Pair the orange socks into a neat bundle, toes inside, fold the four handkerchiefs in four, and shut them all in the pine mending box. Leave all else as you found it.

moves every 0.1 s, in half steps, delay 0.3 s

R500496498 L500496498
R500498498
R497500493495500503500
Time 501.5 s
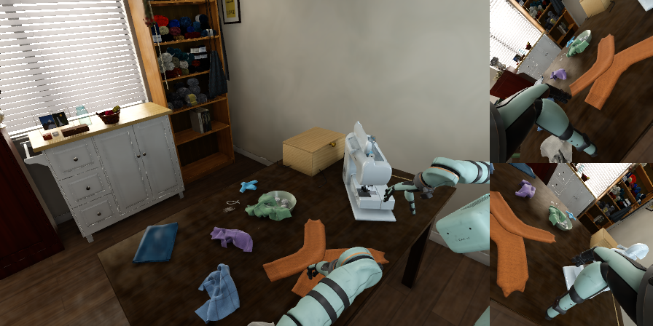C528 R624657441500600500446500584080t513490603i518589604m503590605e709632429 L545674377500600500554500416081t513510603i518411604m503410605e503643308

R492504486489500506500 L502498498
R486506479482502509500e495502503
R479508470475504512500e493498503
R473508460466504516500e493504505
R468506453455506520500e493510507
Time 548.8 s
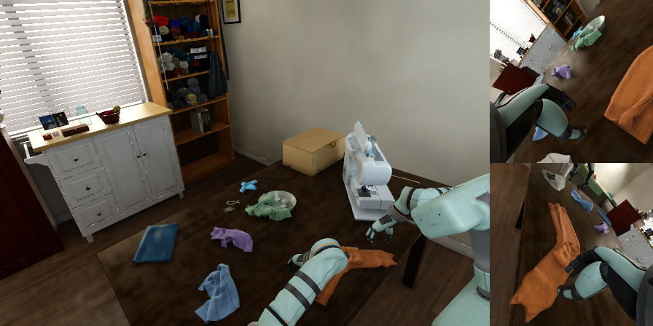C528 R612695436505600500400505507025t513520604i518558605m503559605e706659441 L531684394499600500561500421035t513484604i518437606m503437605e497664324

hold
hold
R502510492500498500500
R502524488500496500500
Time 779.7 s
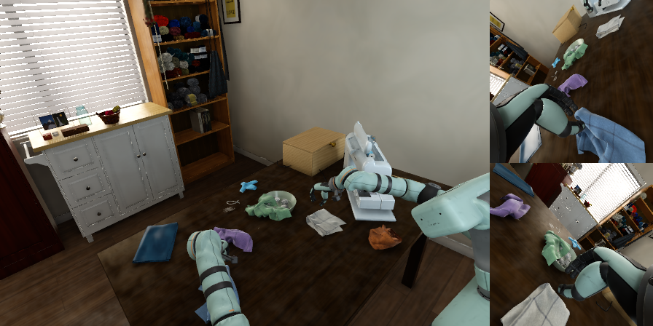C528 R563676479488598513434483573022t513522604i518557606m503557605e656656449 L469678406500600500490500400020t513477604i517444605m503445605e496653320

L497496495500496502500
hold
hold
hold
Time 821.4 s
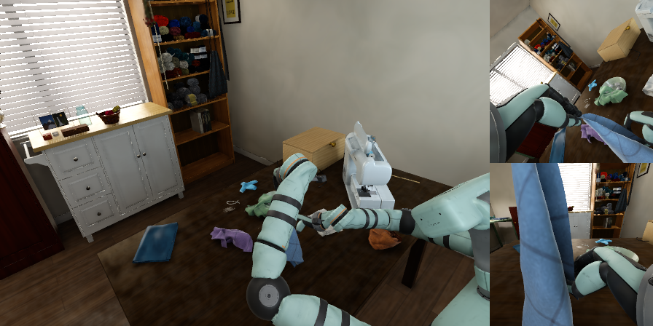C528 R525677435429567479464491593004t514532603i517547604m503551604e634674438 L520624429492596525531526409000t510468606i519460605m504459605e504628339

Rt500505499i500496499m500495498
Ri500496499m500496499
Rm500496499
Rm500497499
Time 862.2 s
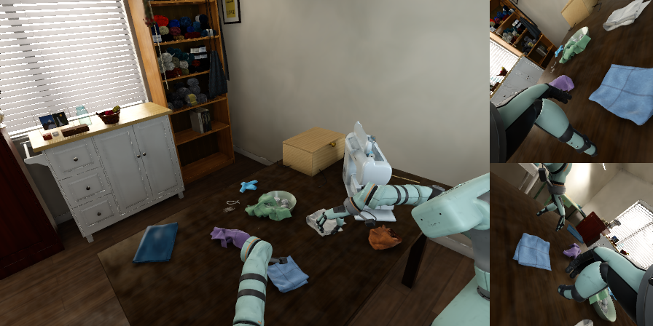C528 R561676435480598504404480521023t512521604i518557605m504557605e660659450 L498691411500600500519500402081t513510603i518412605m503410606e495658315

L533512508500480500500
L531514508500480500500
L529518508500480500500
L525520507500480500500
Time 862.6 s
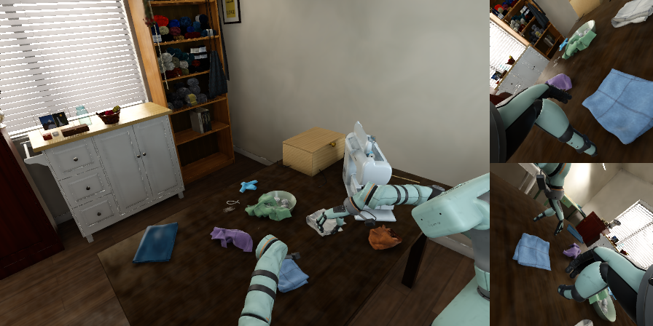C528 R561676435480598504404480521023t512521604i518557605m504557605e660659450 L505694413500600500534500406081t513510603i518412605m503410606e496658318

L521528506500484500500
L518534503500490500500
L516538503500494500500
L512538502500494500500
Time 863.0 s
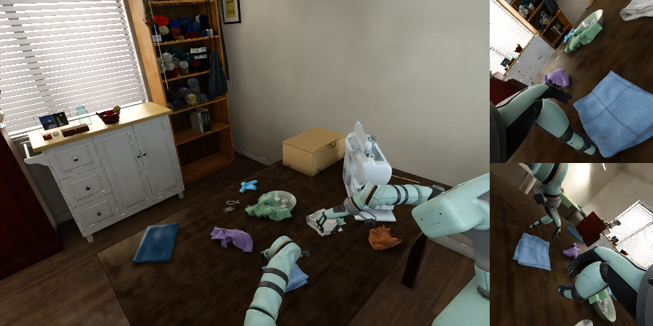C528 R561676435480598504404480521023t512521604i518557605m504557605e660659450 L511699415500600500548500412081t513510603i518412605m503410606e496661323

L506524499
hold
hold
hold
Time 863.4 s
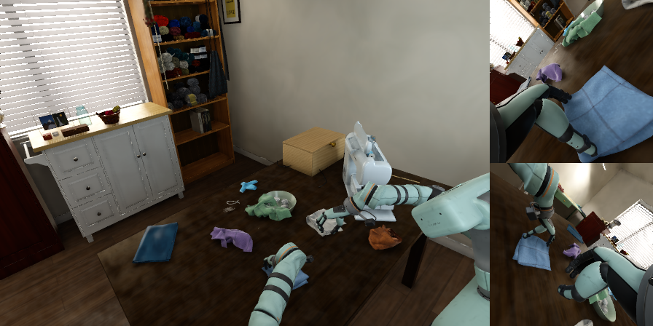C528 R561676435480598504404480521023t512521604i518557605m504557605e660659450 L513708416501600500553499415081t513510603i518412605m503410606e497666326

hold
hold
L502498498
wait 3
L502498500
hold
L502498498
hold
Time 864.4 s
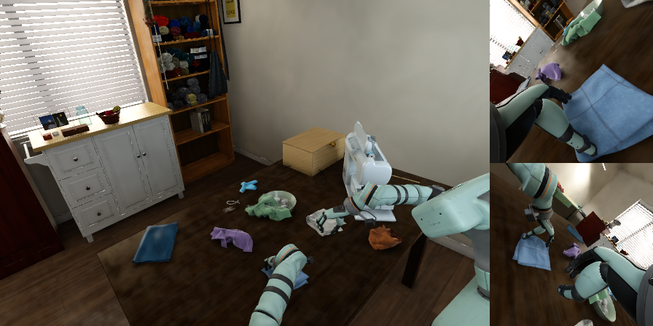C528 R561676435480598504404480521023t512521604i518557605m504557605e660659450 L513708416501600500553499415081t513510603i518412605m503410606e497666326

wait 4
L502498498
hold
hold
hold
L500498498
hold
L502498500
hold
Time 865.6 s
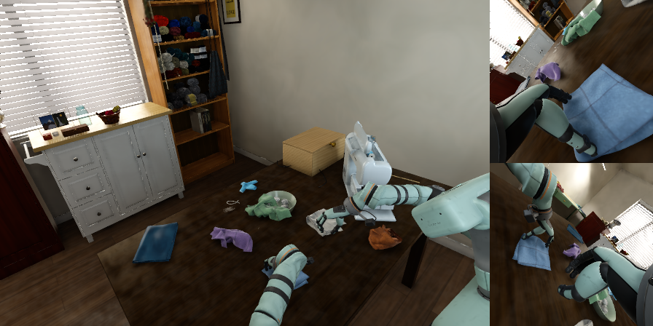C528 R561676435480598504404480521023t512521604i518557605m504557605e660659450 L513709416501600500553499415081t513510603i518412605m503410606e498667326

hold
hold
hold
hold
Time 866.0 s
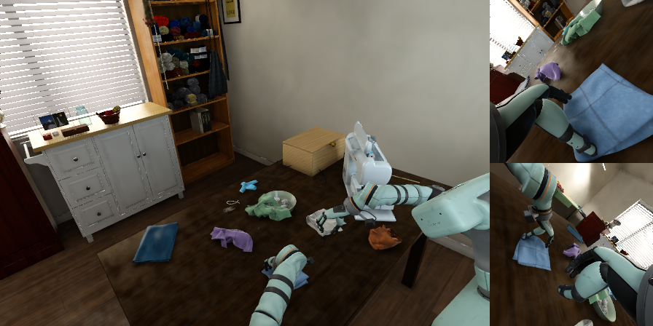C528 R561676435480598504404480521023t512521604i518557605m504557605e660659450 L513709416501600500553499415081t513510603i518412605m503410606e498667326

hold
L502498498
hold
L500498498
L500498498
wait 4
L502498498
hold
hold
L502498500
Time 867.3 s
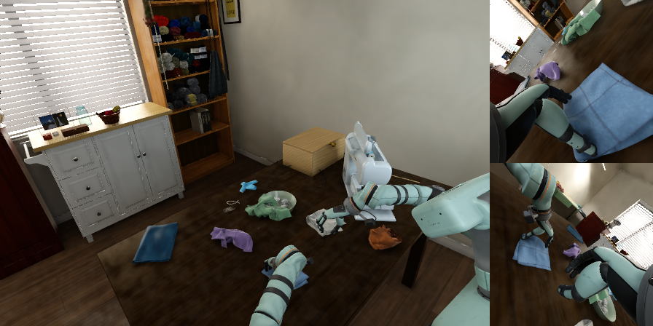C528 R561676435480598504404480521023t512521604i518557605m504557605e660659450 L513709416501600500553499415081t513510603i518412605m503410606e498667326

hold
L502498498
hold
hold
hold
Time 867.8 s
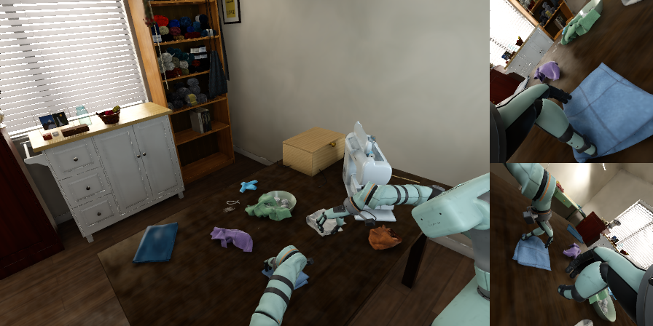C528 R561676435480598504404480521023t512521604i518557605m504557605e660659450 L513710416501600500552499415081t513510603i518412605m503410606e498667326

hold
L498496498
L489498494500502500500
L478498490500504502500
L472496486502506502500
L468496486502506500500
L466498487500506500500
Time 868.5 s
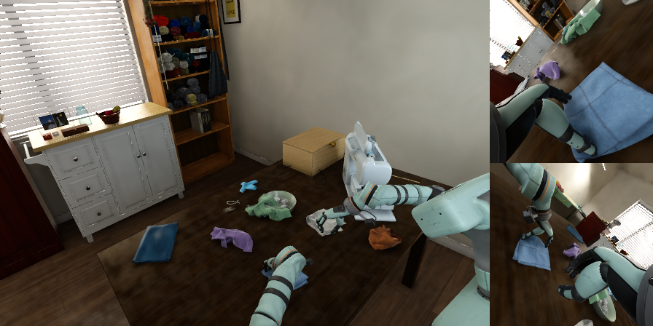C528 R561676435480598504404480521023t512521604i518557605m504557605e660659450 L512710415501600500552499415081t513510603i518412605m503410606e497667325

L464498487500506500500
L462498486500506500500
L460496486500506502500
L458498486500504502500
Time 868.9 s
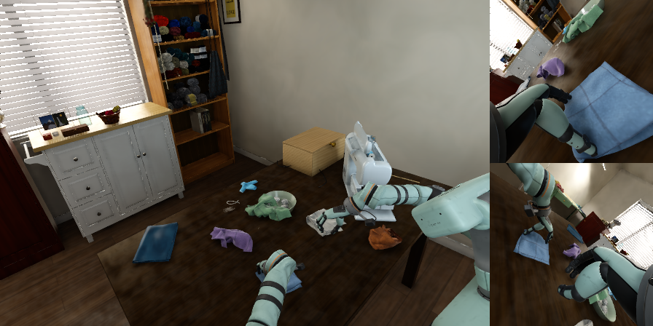C528 R561676435480598504404480521023t512521604i518557605m504557605e660659450 L505710413500600500548500412081t513510603i518412605m503410606e496666319

L456498487500504500500
L455498489500504500500
L453498489
L453498489
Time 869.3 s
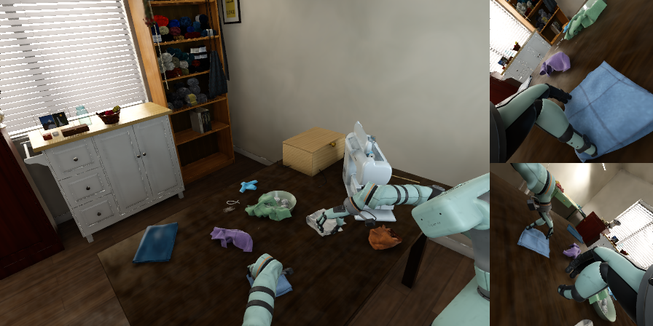C528 R561676435480598504404480521023t512521604i518557605m504557605e660659450 L495710410500600500544500410081t513510603i518412605m503410606e496664315

L453496489500502502500
L453498491m500500499
L452498493
L452498493502502500500
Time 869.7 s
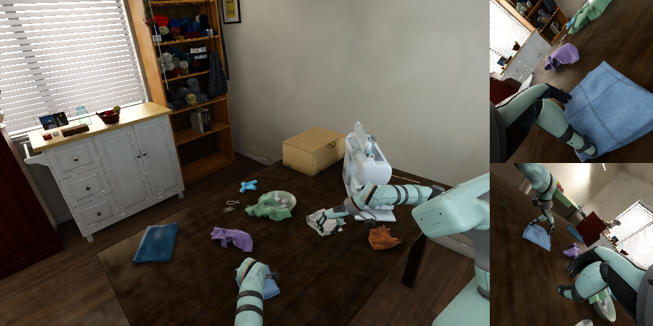C528 R561676435480598504404480521023t512521604i518557605m504557605e660659450 L485710408500600500542500409081t513510603i518412605m504410606e496663312

L452498493
L454496495
L454496497
L456498498500502502500i499498499
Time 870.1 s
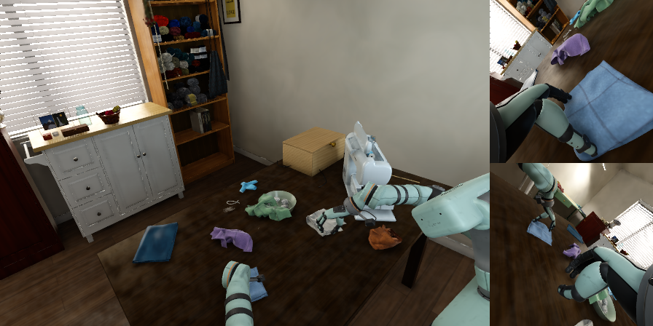C528 R561676435480598504404480521023t512521604i518557605m504557605e660659450 L473711406500600500541500409081t513510603i518412605m504410605e496663312

L458498498m500500501
L460498498
L462498499500500500500
L464498499i500497499
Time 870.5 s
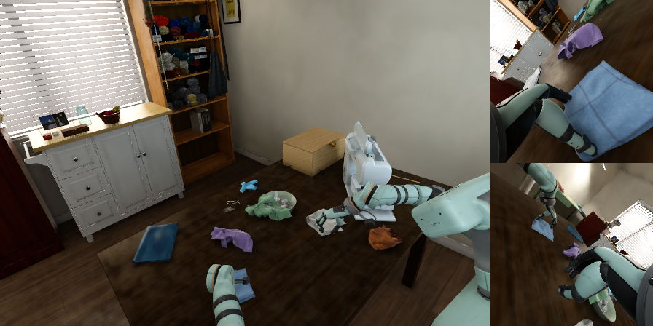C528 R561676435480598504404480521023t512521604i518557605m504557605e660659450 L463711406500600500540501408081t513510603i518412605m504410605e496665314

L465498499
L469498500500502502500i500497499m499501500
L473498501i500499500
L486498499i500501500
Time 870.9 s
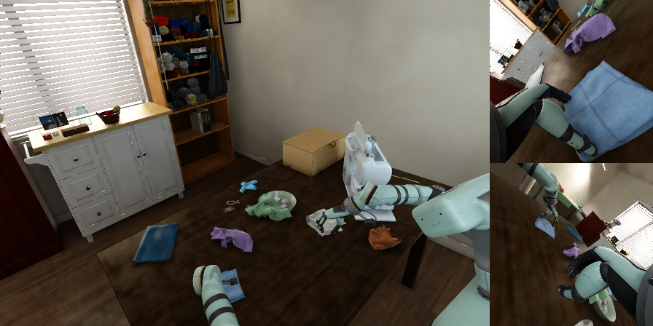C528 R561676435480598504404480521023t512521604i518557605m504557605e660659450 L453711406500600501539501408081t513510603i517412605m504410605e496666319

hold
hold
L502498498
hold
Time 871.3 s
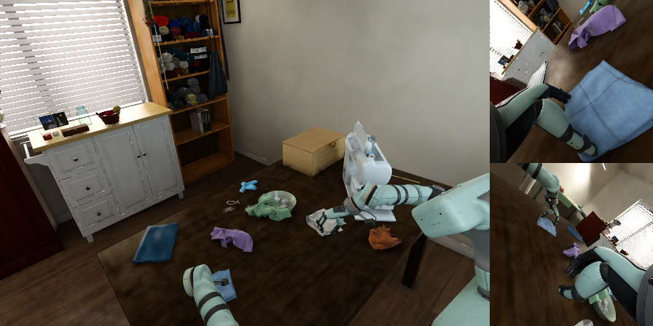C528 R561676435480598504404480521023t512521604i518557605m504557605e660659450 L447711406500600501538501408081t513510603i517410604m503410605e497667324

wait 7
L502468500t500491501i500509501m500505500
L502440500498498498500t500485501i500515501m500510500
L504428503t500485501i500515501m500512500
L504424509502500500500t500487500i500514500m500512500
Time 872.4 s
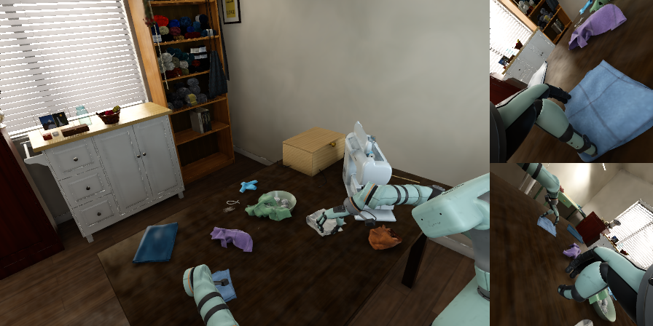C528 R561676435480598504404480521023t512521604i518557605m504557605e660659450 L447710406499600501538501408081t513510603i517411604m503411605e497667324

L510426522507500503500t500487500i500513500m500512500
L513430537509500506500t500488500i500511500m500512500
L518434554511500504500t500494500i500505500m500512500
L522442565511500504500t500497500i500503500m500505500
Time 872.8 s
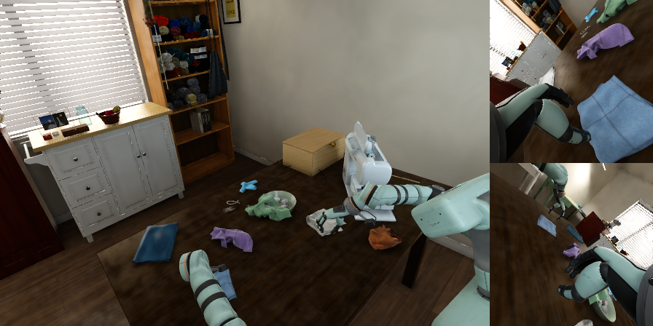C528 R561676435480598504404480521023t512521604i518557605m504557605e660659450 L447695408500600502539502408053t513493604i517430605m503425605e497661325

L524454568509500506500t500498500m500505500
L521464561507500505500t500497500i500503500m500500499
L514478535t500499500i501501500m500502500
L508490510t500497500i500501500
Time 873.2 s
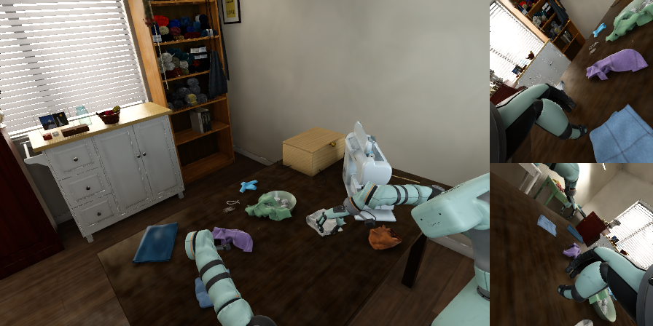C528 R561676435480598504404480521023t512521604i518557605m504557605e660659450 L451682421496599509539510408034t513484605i517438605m503436605e498656333

Lt499500500i500499500
Lt500501500
Lt500501500
hold
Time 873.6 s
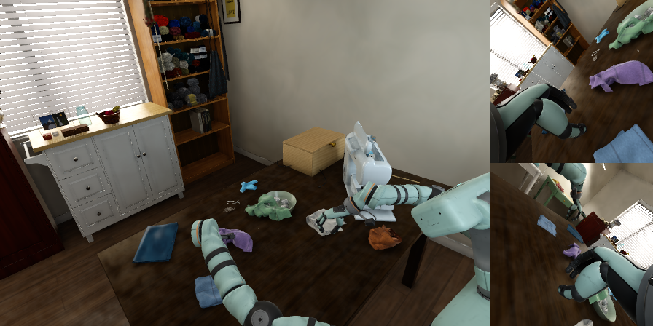C528 R561676435480598504404480521023t512521604i518557605m504557605e660659450 L453679428495599512538513409030t513482605i518440605m503438605e501654340

L508496514504500501500
L514496541509498504500
L519496561513498507500
L522496567515498507500
L522496567517496507500
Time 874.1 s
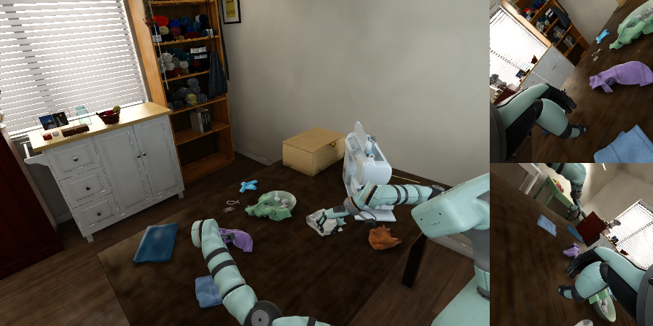C528 R561676435480598504404480521023t512521604i518557605m504557605e660659450 L453679430495599513538514409031t512483605i517439605m503439605e501654341

L522496567517496507500
L519496550511498506500
L512496523
hold
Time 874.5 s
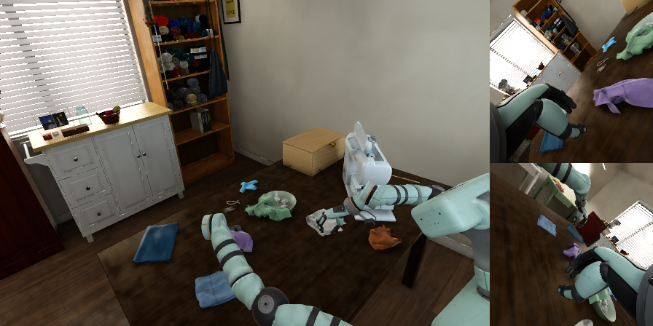C528 R561676435480598504404480521023t512521604i518557605m504557605e660659450 L457679445490597523539525412031t512483605i517439605m503439605e506655351

L505496495502500500500
hold
hold
hold
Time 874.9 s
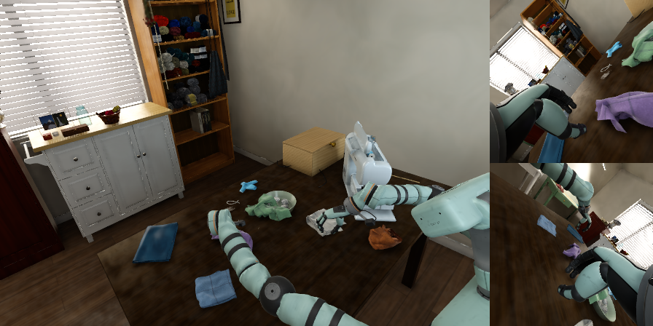C528 R561676435480598504404480521023t512521604i518557605m504557605e660659450 L458679452488595528540530413031t512483605i517439605m503439605e510654357

L509496496 B501501500
L512496492 B503502500
L512498490 B505502500
L514498489 B506503500
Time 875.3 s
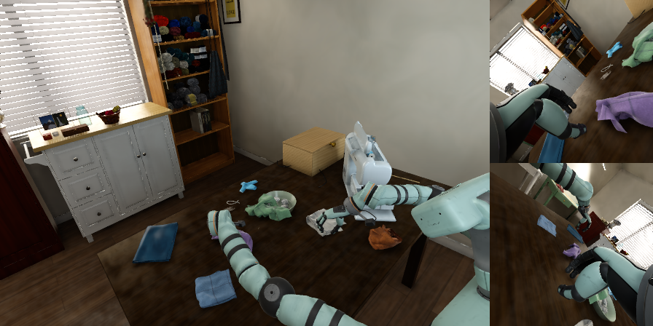C528 R561676435480598504404480521023t512521604i518557605m504557605e660659450 L458679452488595528540531413031t512483605i517439605m503439605e510655357

L518496489 B508504500
L521496486 B509505500
L523498486e488502479 B510506500
L523496484 B511506500
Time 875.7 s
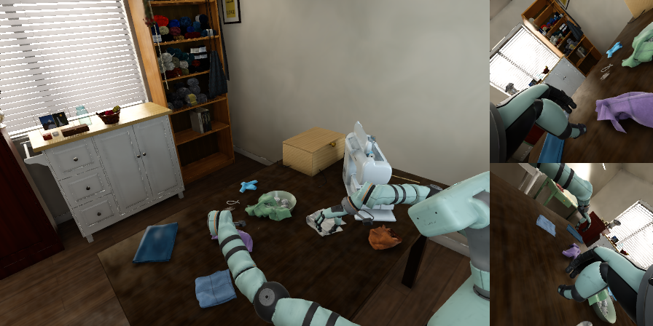C528 R560676436480598504404480521023t512521604i518557605m504557605e658659451 L459679452487595528540531414031t512483605i517439605m503439605e506656354

L525496485 B512506501
L529496485 B512507501
L530496483 B513508500
L528496481 B514508500
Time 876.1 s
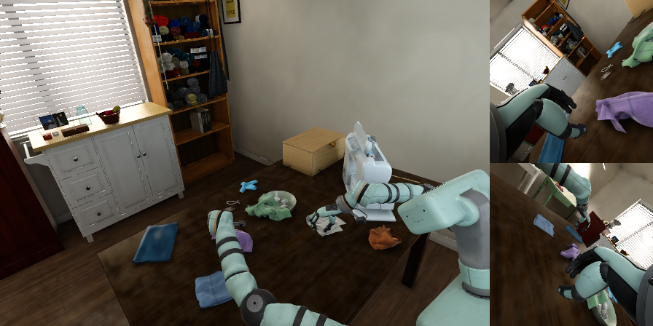C528 R555676438480598504404480521023t512521604i518557605m504557605e654659453 L459679452487595528540531414031t512483605i517439605m503439605e497657350

L530498483 B514507500
L532498484 B514507500
L532494484500500500500 B514508500
L529496485 B513508500
